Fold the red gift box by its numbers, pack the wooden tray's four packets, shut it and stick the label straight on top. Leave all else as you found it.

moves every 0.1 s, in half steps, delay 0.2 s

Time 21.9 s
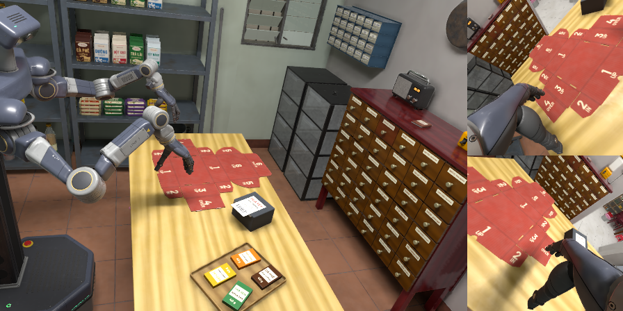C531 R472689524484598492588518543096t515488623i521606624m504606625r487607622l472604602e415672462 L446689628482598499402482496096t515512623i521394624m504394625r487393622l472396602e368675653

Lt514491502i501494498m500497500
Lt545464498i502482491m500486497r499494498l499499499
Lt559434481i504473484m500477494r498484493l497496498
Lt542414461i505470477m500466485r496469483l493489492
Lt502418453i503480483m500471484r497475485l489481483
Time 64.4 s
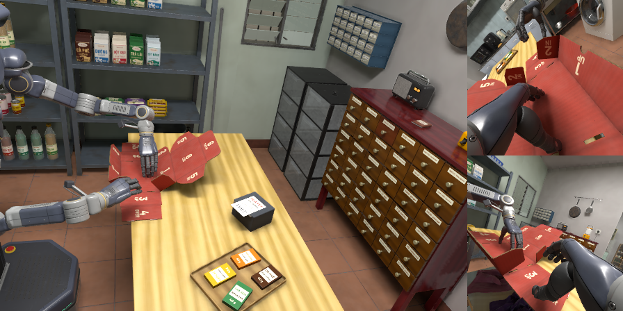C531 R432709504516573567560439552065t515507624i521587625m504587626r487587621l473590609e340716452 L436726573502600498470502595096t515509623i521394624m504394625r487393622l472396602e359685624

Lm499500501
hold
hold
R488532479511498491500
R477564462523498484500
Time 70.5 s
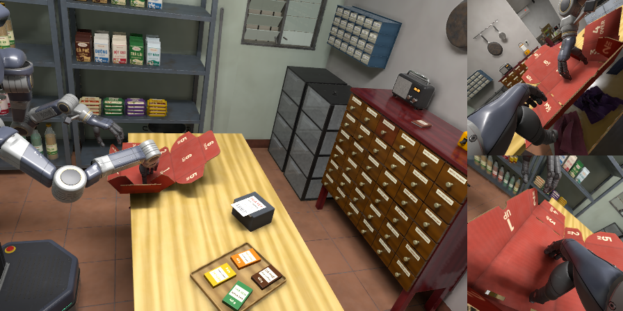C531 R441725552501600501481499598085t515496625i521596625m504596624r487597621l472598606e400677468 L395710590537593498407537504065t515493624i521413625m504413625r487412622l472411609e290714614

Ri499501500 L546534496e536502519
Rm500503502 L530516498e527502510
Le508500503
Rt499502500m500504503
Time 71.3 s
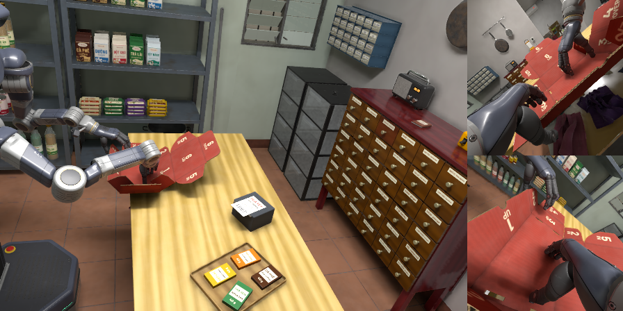C531 R441725552501600501481499598086t515496624i521597625m505595625r487597621l472598606e400677468 L403721590541591501409541497065t515493624i521413625m504413625r487412622l472411609e291711620

L504500502
Rt499503501m499505502
Rm499506502
hold
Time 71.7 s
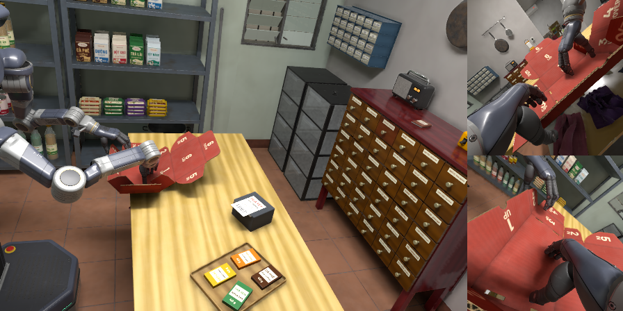C531 R441725552501600502481498598086t515496624i521597625m504596625r487597621l472598606e400677467 L403721590541591501409541497065t515493624i521413625m504413625r487412622l472411609e292711619

hold
Rt499503500 L514500521500494506500
Rm499507502 L532498548499486516500
Rt499503500 L544490547499488518500e578512498
L550480526499496516500e588492527
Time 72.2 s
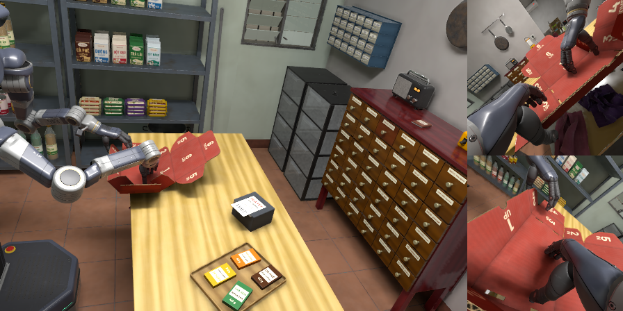C531 R441725551501600502481499598085t515496624i521597625m504596625r487597621l472598606e400677467 L405720593537593503408538494065t515493624i521413625m504413625r487412622l472411609e293712619

L557474506499498514500e600472546
Rm498507502 L559474487497498514500e608460550
L556476470497500514500
Rt498504501 L547480456499500516500
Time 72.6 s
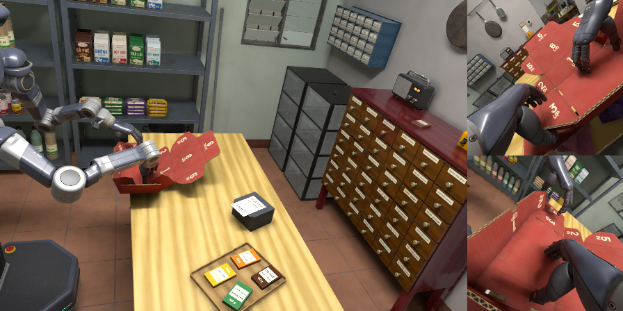C531 R441725551501600502481498598085t515497624i521597625m504596625r487597621l472598606e400677467 L416717598525597503404525490066t515494624i521413625m504413625r487412622l472411609e313711623

Rm498508501 L534488445499500516500
L521496438497500516500
Rm498509501 L507506437499500514500t501499500
L495514440499500510500e539490481
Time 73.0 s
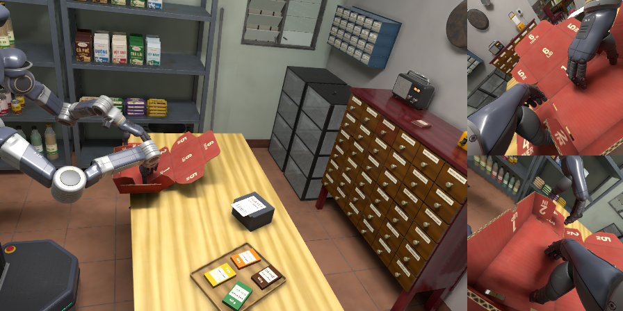C531 R441725551501600502481498598085t515497624i521597625m504596625r487597621l472598606e400677467 L424713589514599502402514490065t514494624i521413625m504413625r487412622l472411609e335702628

L482522445498500506500
L472530452t502499500
L487514485
L517484535500500498500
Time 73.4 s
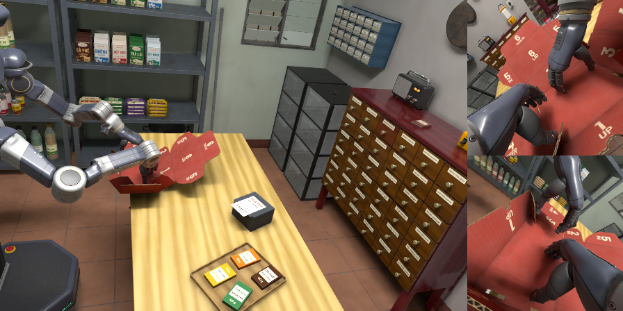C531 R441725551501600501481499598085t515497625i521597625m504597625r487597621l472598606e400677467 L422717575506600500401506490064t514493624i521413625m504413625r487412622l472411609e344700624

Rt499502500 L526472574502500494500t501501500
L513480589501500486500t500501500e452502534
L505494594495500488500e438510531
L505510594488500501500t499501500e448506524
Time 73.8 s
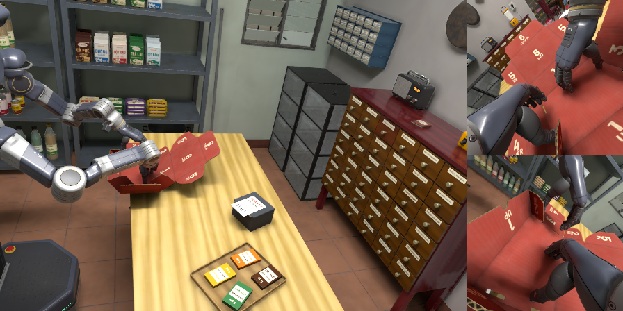C531 R441725551501600501481499598085t515498625i521597625m504597625r487597621l472598606e400677467 L424714583509600501401509490064t516492624i521413625m504413625r487412622l472411609e341700625

Rt499502500 L511522595483502509500e464496523
Rm499509502 L513526595479502514500e478490524
L527526588479502518500e506476524
L548522577479502520500e540458523
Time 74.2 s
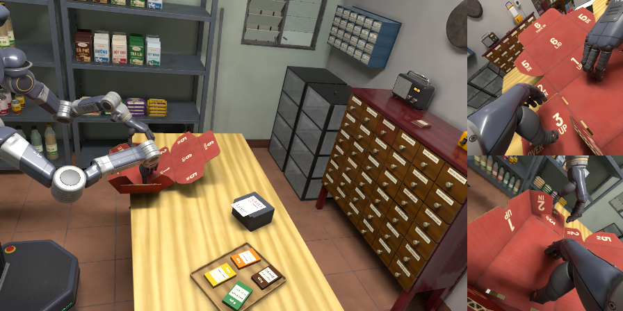C531 R441725551501600501481499598085t515497624i521597625m504597625r487597621l472598606e400677467 L426717603508599491401507490065t515493624i521413625m504413625r487412622l472411609e330701631

Rt499501501 L565516559482504521500
L576512546484504523500
Rm498510501 L564512519489504519500
L534514477495502508500
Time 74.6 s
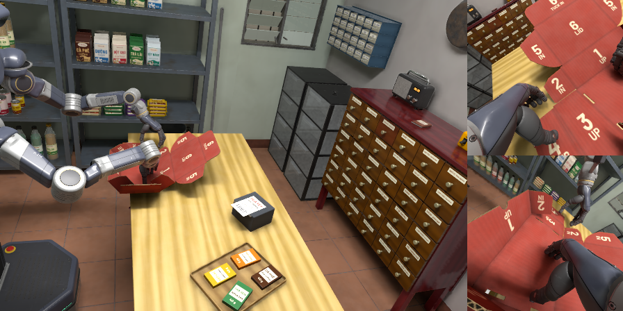C531 R441725551501600502481498598085t515497625i521597625m504596626r487597621l472598606e400677467 L436721618492597476401490493065t515493624i521413625m504413625r487412622l472411609e338693636

Rt499502500i500499500m499504500 L504510454
Rt500506501i500496501m499500500 L484498453502498496500
Rt500507501m500498500 L471484464501498492500
Rm500499501 L460474473501498492500e461522511
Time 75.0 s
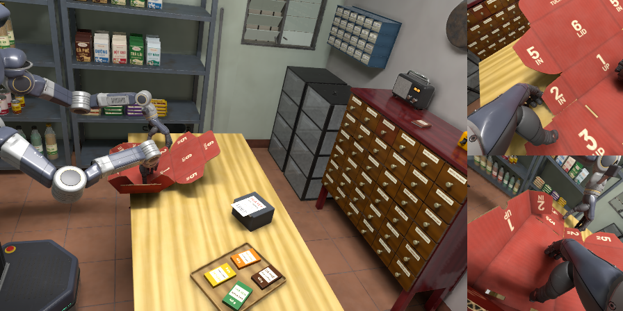C531 R441725552501600501481499598084t515497625i521596626m504596625r487597621l472598606e400677467 L442722613486595473402484494065t515493624i521413625m504413625r487412622l472411609e348687633

R498528496t500506501 L456472473501496490500e459522511
L459474463501496488500i501501500
Ri500498500m500500501 L468478452501498486500i501501500
Rt500505501 L482484443501498486500
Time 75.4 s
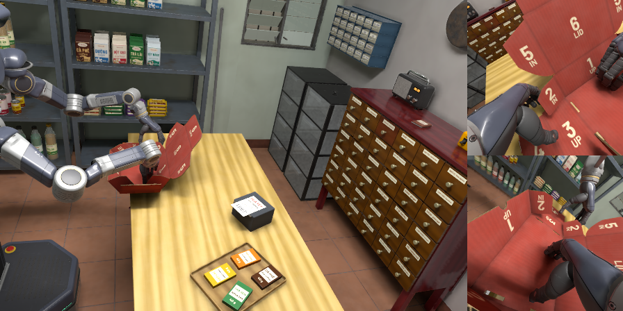C531 R441725552500600501481499598084t515497625i521595626m504595624r487597621l472598606e400677468 L433717607494596474401492491065t515493624i520413625m504413625r487412622l472411609e340692635

L497490440501496486500i501501500
L513498439501496484500
Rt500504500i500499500 L524508442501498486500
L532520447501498490500e518506479
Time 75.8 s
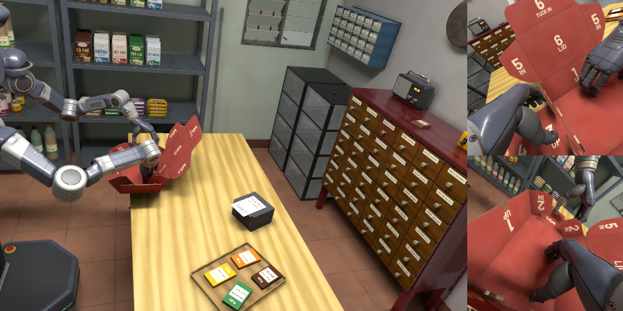C531 R441725552500600501481499598084t515496625i521595626m504595624r487597621l472598606e400677468 L431714596504597474401501489065t515493624i521413625m504413625r487412622l472411609e336698632

L537530457502498494500
Ri500499500m500501501 L538540467i500499500
Rt500503500 L525522480500500498500
Ri500500501 L502474498504502494500
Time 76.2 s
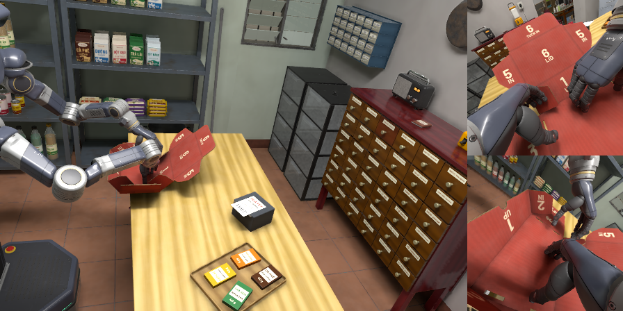C531 R441725552500600501481499598085t515496624i521596625m504595624r487597621l472598606e400677468 L438718584513596476401510487064t515493624i521414625m504413625r487412622l472411609e340700627

L483436509505502492500
Rt500502500 L473424514508502493500e500480524
Ri500500499 L467434521503508492500e486486527
L459454535497516486500e450508526
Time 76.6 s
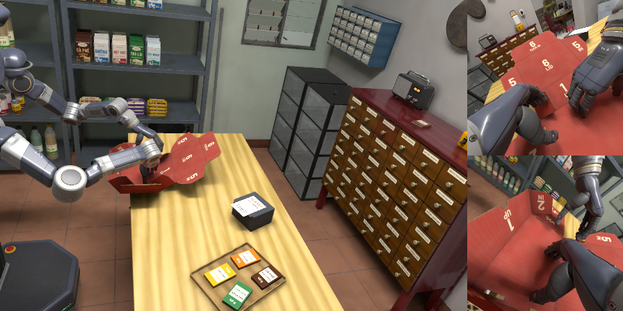C531 R441725552500600501481499598085t515497624i521596626m505596624r487597621l472598606e400677468 L438711583517596478402515488064t515493624i521414625m504413625r487412622l472411609e341699626

Rt500501501 L450472548493524483500
L446482552490528481500
L446486552488528481500
L446490552488528481500
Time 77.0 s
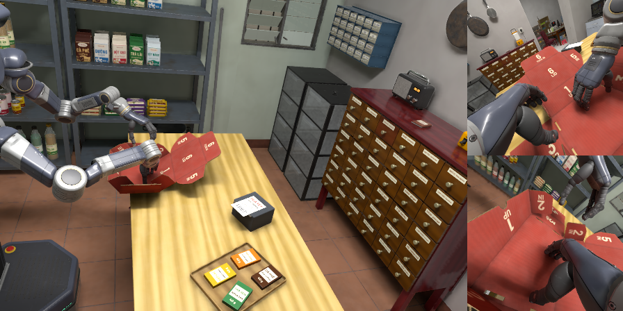C531 R441725552500600501481499598085t515496624i521596625m505595624r487597621l472598606e400677468 L428701591524593473403526501064t515493624i521413625m504413625r487412622l472411609e331700631

L444498554488526479500
L442512553486522475500
L439532547486518473500
L439552539486512471500
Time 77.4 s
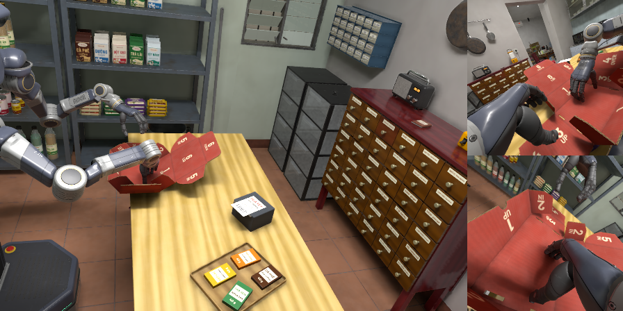C531 R441725552500600500481500598085t515496624i521596625m504595624r487597621l472598606e400677468 L416700603533585460411542516064t515493624i521413625m504413625r487412622l472411609e313707629

L442566535486506469500
L448574530486504471500
L460576523486502475500e492520420
L479578512488498479500e500512442
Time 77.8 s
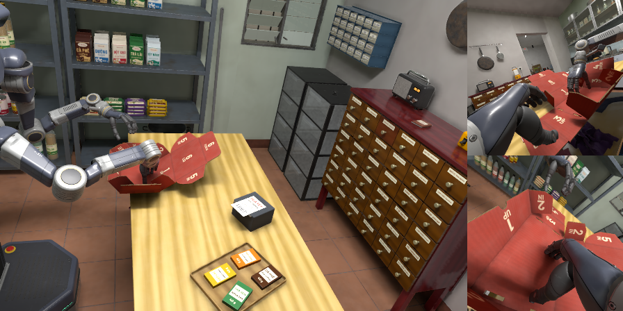C531 R441725552500600500481500598085t515496624i521596625m504595624r487597621l472598606e400677468 L404710611549570448425564516064t515493624i521413625m504413625r487412622l472411609e301718608

L492564503493498487500
L498534498
L502510500500500500500
L502502500
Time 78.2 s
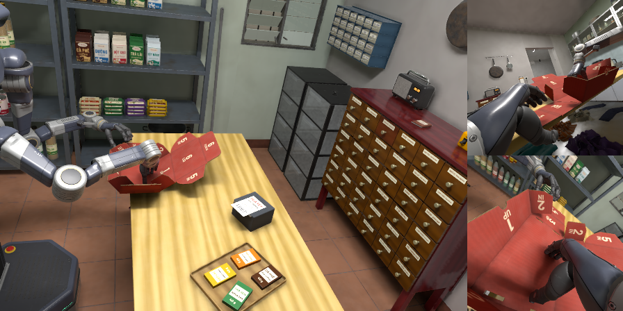C531 R441725552500600500481500598085t515496624i521596625m505595624r487597621l472598606e401677468 L399724614559559444434575510064t515493624i521413625m504413625r487412622l472411609e301721594

hold
L506508502500500500500
L521526506498498496500
L535532511496498494500
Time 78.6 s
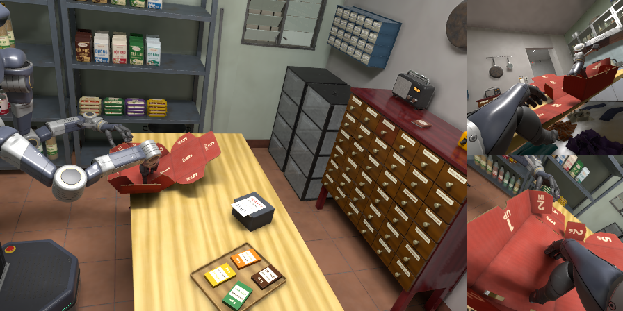C531 R441725552500600500481500598085t515496624i521596625m504595624r487597621l472598606e401677468 L400725614559559444435575510064t515493624i521413625m504413625r487412622l472411609e301721594

L547520512
L543488513504502498500
L521442508510506493500
L504410500515512491500e499486542
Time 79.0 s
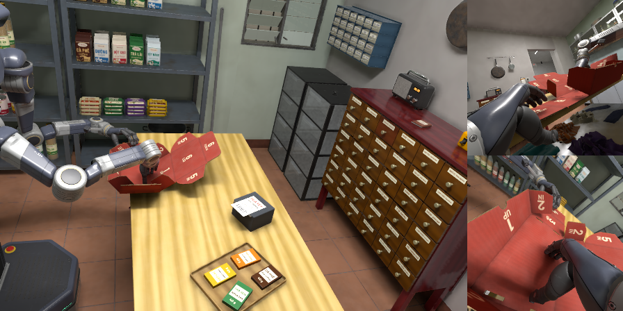C531 R441725552500600500481500598085t515496624i521596625m505595624r487597621l472598606e401677468 L408729616560556443437577508064t515493624i521413625m504413625r487412622l472411609e302720601

L501402484519516492500e500482550
L506406467524518496500e504480554
L510410451526518498500e512476555
L513418437526520498500e520472557
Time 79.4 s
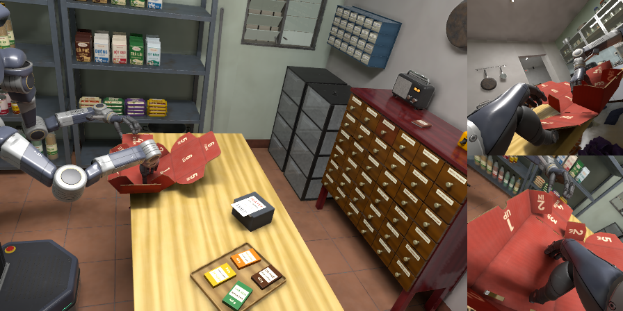C531 R441725552501600500481500598085t515496624i521596625m505595624r487597621l472598606e401677468 L409710614558560445442578524065t515494624i521413625m504413625r487412622l472411609e303717612

L516428425526520500500e528468556
L520442416524518502500t500498500e536464553
L523456408519516507500t500497500e546464549
L525472404515512511500e553464540
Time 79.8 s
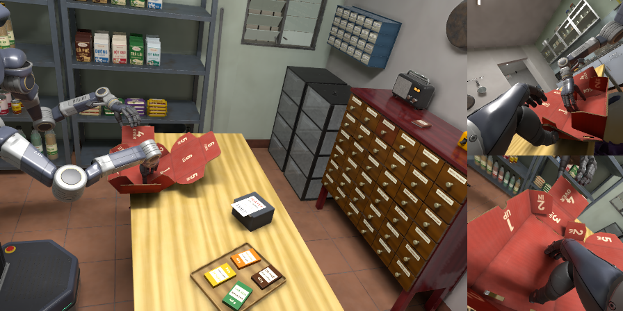C531 R441725552500600500481500598085t515496624i521596625m505595624r487597621l472598606e401677468 L412694600550571450448571548066t515495624i521413625m504413625r487412622l472411609e307710625

L526486402513506513500e556468530
L526502400511502511500t501497501e557474516
L526516402511500509500e556480504
L517514438t502497501e534490499
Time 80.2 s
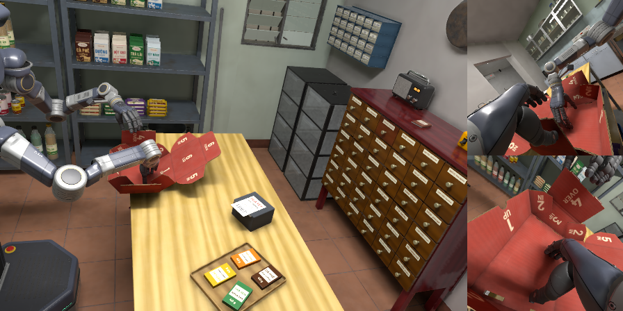C531 R441725552500600500481500598085t515496624i521596625m505595624r487597621l472598606e401677468 L417689579540580456446560560066t514494624i521413625m504413625r487412622l472411609e319702634

L495496512498500498500t502496500e488504499
L468488555494496496500e452516500
L441494545498492500500e433524493
L429512510504490506500e435524487
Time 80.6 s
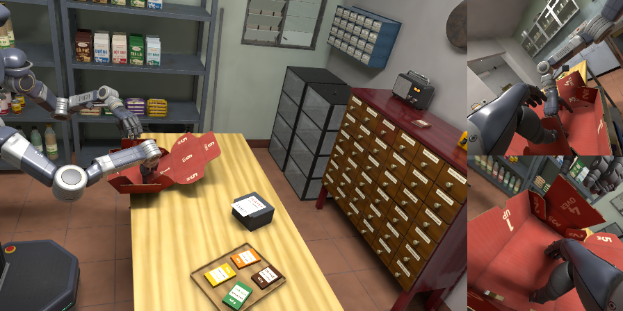C531 R441725552500600500481500598085t515496624i521596625m505595624r487597621l472598606e401677468 L418690573538582458445557561063t515492625i521413625m504413625r487412622l472411609e325700635

L434528475511492511500
R496516494 L444540454515496513500t500502500
R492492495 L453548443515498515500
R490478495 L466540450511500513500t499502500
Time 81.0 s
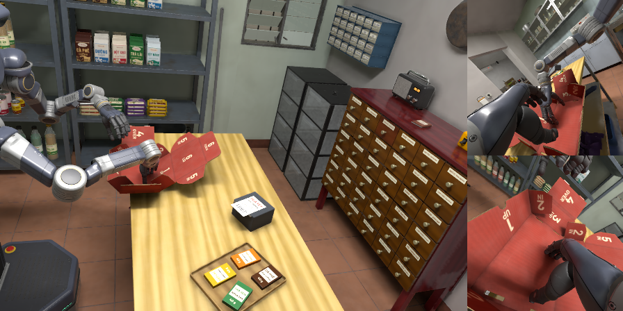C531 R441725552501600500481500598085t515496624i521596625m504595624r487597621l472598606e400677468 L404694573537586464439551560062t516491625i521413625m504413625r487412622l472411609e312704633

R492480499t500499500m500500501 L480518473
R494490498t500499500 L489502491502500502500
hold
hold
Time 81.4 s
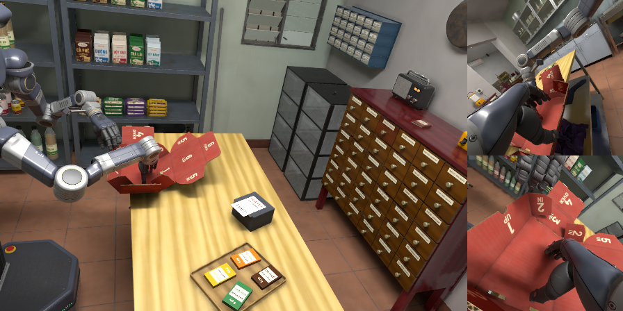C531 R440723551500600498481502598085t515497625i521596625m504597625r487597621l472598606e401676467 L398700565531590470435543563064t515493625i521413625m504413625r487412622l472411609e310707629

R496470496t500506500i500490501m500493500r500492500l500494503 L495506484t500494500i500508500m500508500r500507500l500508500
R491442493t500511500i500486501m500488500r500487500l500490503e507472487 L488510469t500489500i500512500m500512500r500512500l500512500
R493432490i500487500m500488500r500487500l500490503e509464487 L481508461502500502500i500512500m500512500r500512500l500511500
R497438488500498500500t500509500i500490500m500488500r500488500l500489501 L481508463t500490500i500511500m500511500r500512500l500510500
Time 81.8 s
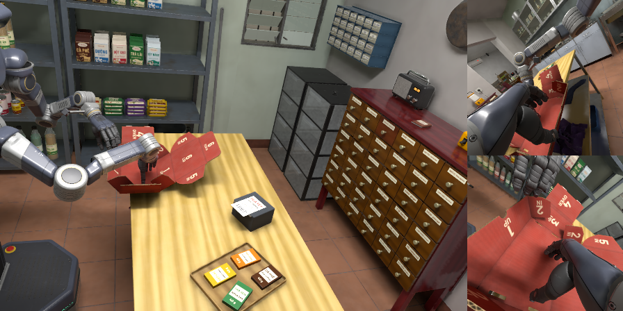C531 R439718551500600498481502598078t515500625i521591626m504593626r487593621l472594607e401675466 L397701563530591471435542563057t515490625i521418625m504417625r487416622l472416610e310708629

R513448481498494498500t500509500i500489500m500488500r500488500l500487500 L483510463502500502500t500492500i500505500m500505500r500505500l500505500
R528462474496492496500t500509500i500488500m500488500r500488500l500489500 L485512463502500502500t500497500i500504500m500504500r500504500l500504500
R534472471496490496500t500509500i500488500m500487500r500488500l500489500 L485510463502502502500t500497500
R536478469496488496500t500510500i500494500m500494500r500495500l500495500 L483510463t500497499i500503500m500502500
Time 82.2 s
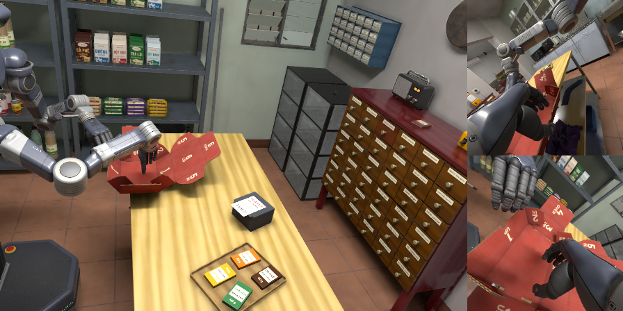C531 R440707548501600497479503598054t515510625i521578626m504579626r487579621l473580609e403668464 L394703556529591472434541563035t515479625i521429625m504429625r487429622l472427609e311710625

R538478469496488496500t500511500i500496500m500495500r500495500l500495500 L483510463502500502500t500499500i500501500m499500500e509510485
R538480469494488496500t500503499i500496499m500498499l500497500 L483512463t500499500e509510485
R534492471494488496500t501512497i500492498m500494498 L487518465i500499500e500510480
R528504478496490496500t500503499i500498499m500499499 L492522469500498500500e494512476
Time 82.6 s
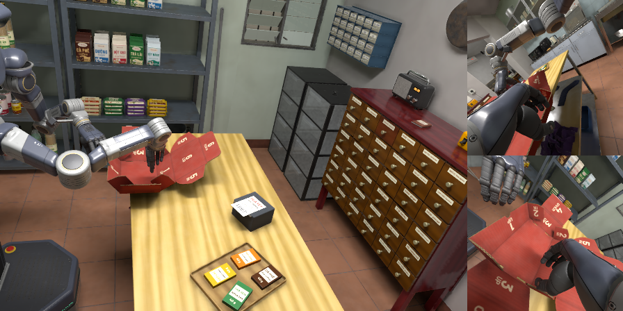C531 R450701540504600494470507595029t515524625i521567626m504568626r487568622l472570609e405662467 L391706547527592473434538564029t515476624i521432625m504431625r487430622l472428609e312712621

R517522485t501511498i500496499m500498500 L498528472502496500500m501501500
R505536492t499498501i500504501m500502501 L500532476500496500500
R502542496t500501500i500501500m500500501 L502534478500496500500
R500542500t499496501i500504501m500501500e498514504 L502534478500496500500
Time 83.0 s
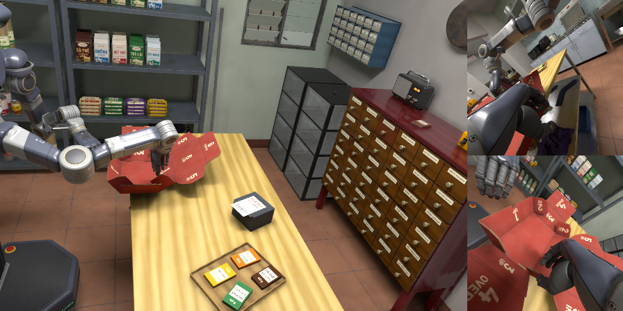C531 R455704536507599491464510593017t516531623i521561624m504565625r487566621l472568609e406660470 L390711540528593474432538563030t515476625i521431625m504431625r487430622l472428609e312715616

R498536504 L502534478
R496528506m500501500 L502530480500498500500
R496516504 L501518488
L498506496500498500500
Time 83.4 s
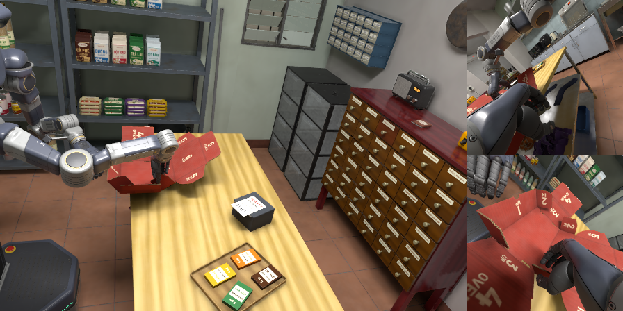C531 R456712536507599491465511593022t515528624i521565625m504566625r487566621l472568609e405663470 L391719535528593475431538562029t515476625i521431625m504431625r487430622l472428609e309717613

R498498500
hold
hold
hold
L496498500
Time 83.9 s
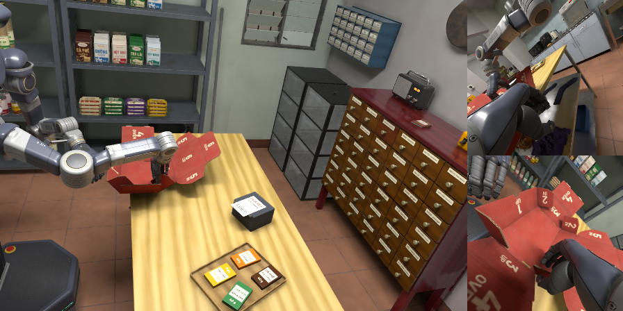C531 R456713537507599491465511593023t515528624i521565625m504566625r487566621l472568609e405664471 L391720534528593475430538561029t515476625i521431625m504431625r487430622l472428609e309717612

R496496500
L496500500
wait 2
R496500502t500503500i500496500m500496500r500496500l500495500 L504502500
R496500504t500504500m500495500r500495500 L508506497
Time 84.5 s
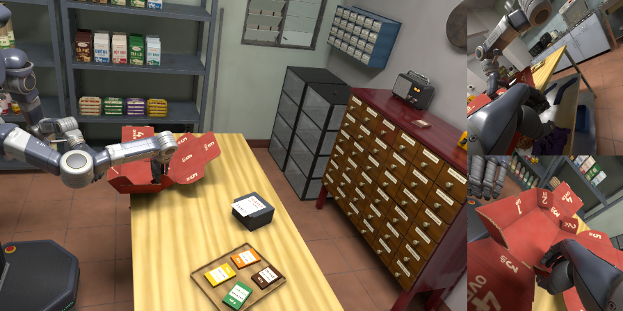C531 R455713537507599491465511593023t515528624i521565625m504566625r487566621l472568609e405664471 L391720534528593475430538561029t515476625i521431625m504431625r487430622l472428609e308717612

R496500506i500495500m500495500r500495500l500494500 L510508497
R496498506t500503500i500495500m500495500r500495500l500494500 L512508499
R494498506t500503500i500495500m500495500r500495500l500494500 L512508497
R494500506i500495500m500495500r500495500l500494500 L510508497
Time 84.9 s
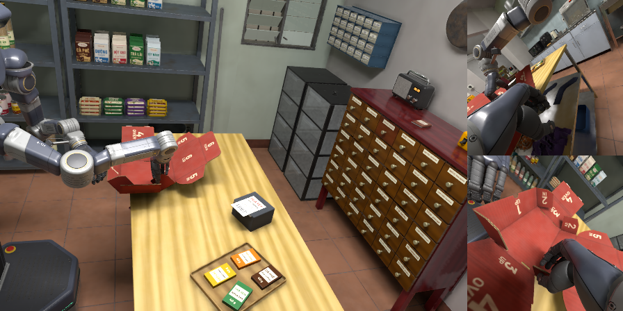C531 R455713538507599491465511593015t515531624i521561625m504561625r487561622l472563609e405664471 L393722534528593475430537561029t515476625i521431625m504431625r487430622l472428609e309717611

R496500506t500503500i500495500m500495500r500495500l500494500 L510508499
R496500506t500504500i500495500m500495500r500495500 L512510499
Ri500495500m500495500r500495500 L512508499
R496500500502500498500t500504500 L512506499
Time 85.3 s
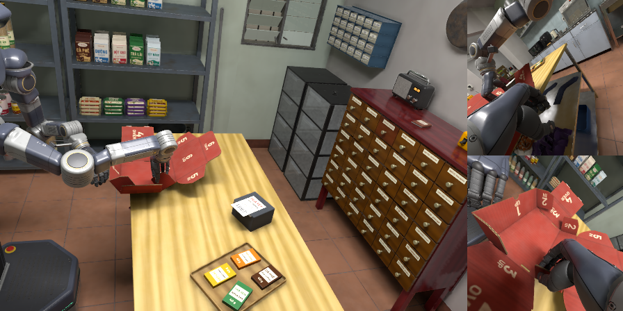C531 R455713539507599491465511593006t515534624i521555626m504555625r487555622l472555610e405664472 L396724534528593475430537561029t515476625i521431625m504431625r487430622l472428609e310718610

R488504497505500488500t500504499i500497499m500499500r500495500l501496500 L512494501e507502485
R479510494508500475500t502515495i499492496m500498498 L512484503e513502485
R475512492512500469500t503524489i499487493m500495496 L514480503e522500494
R473514492512500469500t503526488i499485493 L514480505l501500499e529496506
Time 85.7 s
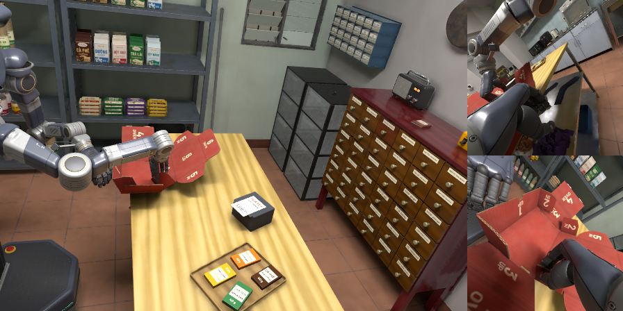C531 R454714539513599494465511593000t515536624i521552626m504551625r487549622l472552610e405666469 L399724534528593475430538561029t515476625i521431625m504431625r487430622l472428609e311718607

R475514494512500469500i499483493m501494497r501496498l500499500 L516480505e533492513
R475514494512498469500r501495498 L519482507
R475514494512498469500 L521484506l499499500
R475514494512500471500t502524489 L520488504
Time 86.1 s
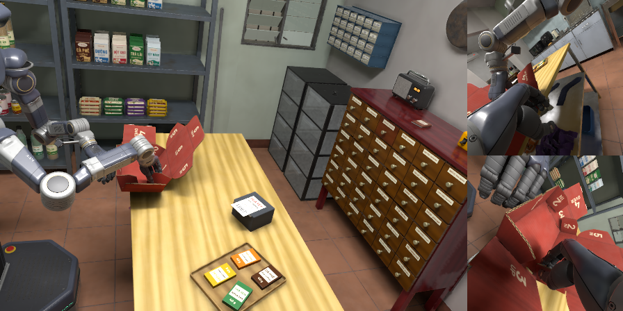C531 R450717538537593502468510594000t516539623i522553626m504550624r487548622l473549610e397674454 L403719535528593475430537561029t515476625i521431625m504431625r487430622l473429608e317718608

R478514496512500473500e457534465 L512492503
R482516495510500475500 Ll499499501
R482518495508500477500
R484520497508502477500
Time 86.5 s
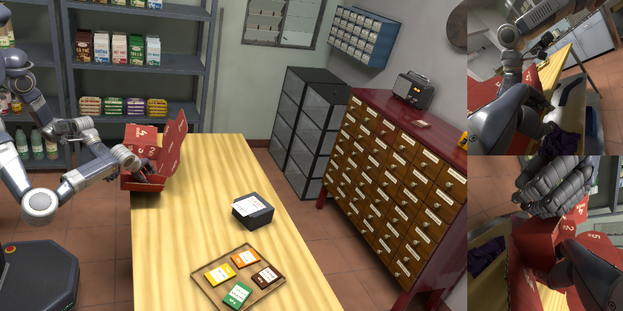C531 R446719537556582511470508595000t516539623i522552626m505550624r487547622l473549610e388683445 L406717535528593475430537561029t515476625i521431625m504431625r487430622l473429609e323716611

R486520495508504477500 Ll499498500
R488518495506506479500
R492512497503504488500 Ll498497500
Ri497482492m500496499r501498499
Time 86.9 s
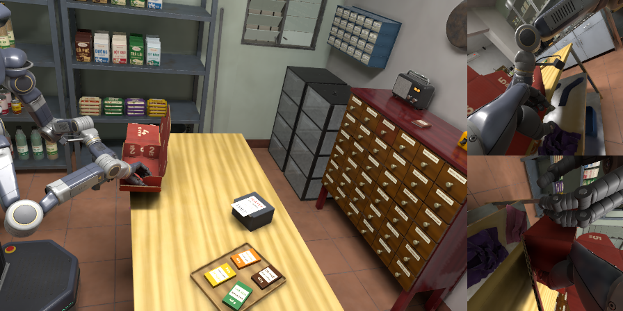C531 R444722537569571514473507596000t516539623i522552626m505550624r487546622l473549610e377691441 L406717535528593475430538561029t515476625i521431625m504431625r487430622l474430609e323715611

Ll497496500
Ll496496500
Ll496495500
hold
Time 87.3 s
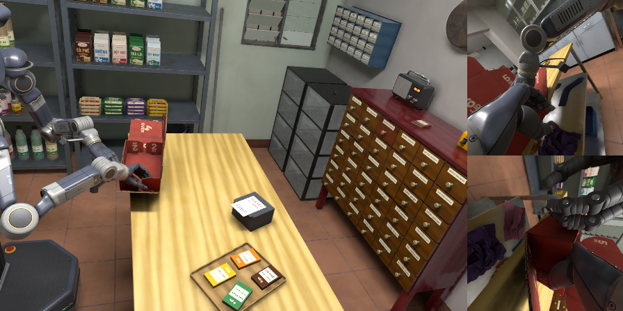C531 R444722536573567514475507597000t516538624i522552626m505549624r488545621l473549610e374694440 L406718536528593475430538561029t515476625i521431625m504431625r487430622l474430609e322716611

hold
R494506500494498498500 L487494541498516498500l496495500
R494508502488498499500 L474488582496530496500l496494500
R494506504484500497500 L472486606494530494500
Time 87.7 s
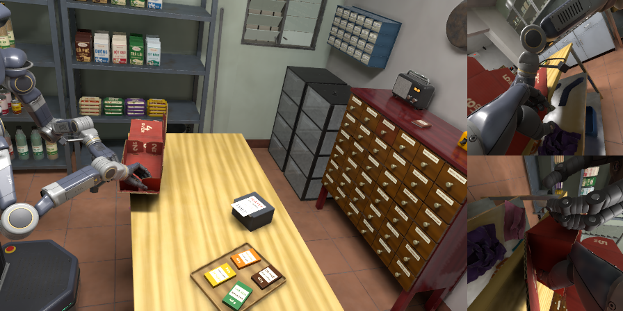C531 R444723536573567514475507597000t517538624i523552626m505549624r488545621l473549610e374694440 L405717536528593475431538562029t515476625i521431625m504431625r487430622l473429609e322716611

R496506504484500497500 L472488608494524494500l497499500
R498506502486500499500 L476488608494514494500l499501500
R498506500488500499500 L478490608492508495500l501503500
L478490608492506497500l502503500
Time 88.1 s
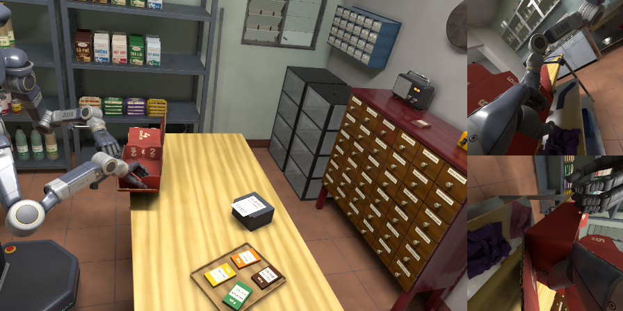C531 R443723537574566507475517595000t516538624i523552626m505549625r488545621l473549610e377693442 L400715558527590465446544572029t515476625i521431625m504431625r487430622l470424609e311712621

L480490610492506497500l502503500
L480490610492506495500e476484522
Rt500525489i497482491m500497498r500499500 L480490608492506495500l501501500e482482525
L480488606492504495500e488482525
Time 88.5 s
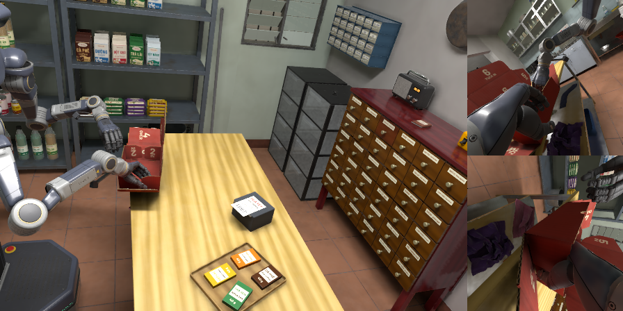C531 R443723537575566505476521595000t517538624i523552626m505549624r488545621l473549610e379692443 L396712582529586458451551571029t515476625i521431625m504431625r487430622l472428609e301710624

L480488606492502495500e490482525
R500504498496500500500 L478488606492500495500e494480527
L482490604492500495500e500476528
L492494605489500493500e512474531
